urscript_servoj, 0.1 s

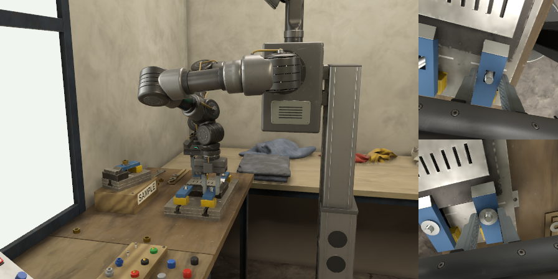R joints 89 11 -117 111 -65 -10 97, 418 -100 89, 0 0 -100, 100 0 0, 31. L joints 86 3 -121 125 -66 -20 119, 319 85 78, 0 0 -100, -100 0 0, 36. Torso joints 864. Base. Camera -6 1362 542, 24 -95 -21, -97 -25 -1
servoj([1.5475, 0.1989, -2.0379, 1.9322, -1.1342, -0.1811, 1.6948]) # right
rq_move(183) # right
servoj([1.5084, 0.0577, -2.1115, 2.1889, -1.1492, -0.3574, 2.0753]) # left
rq_move(172) # left
set_torso([0.864])
set_base([0.000, 0.000, 0.0000])

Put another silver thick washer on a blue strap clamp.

servoj([1.5469, 0.1987, -2.0382, 1.9304, -1.1336, -0.1808, 1.6935]) # right
rq_move(163) # right
servoj([1.5085, 0.0588, -2.1113, 2.1886, -1.1489, -0.3572, 2.0740]) # left
rq_move(138) # left
set_base([0.000, 0.000, 0.0001])
